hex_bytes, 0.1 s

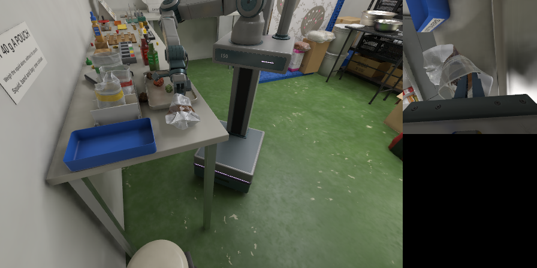R -71 396 587, 14 69 -71, -14 72 68, 8. Base. Camera 1236, 0 66 75, 100 0 0

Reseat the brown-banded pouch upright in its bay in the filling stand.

7FF7FA7FE7F07FC800EF0800800800
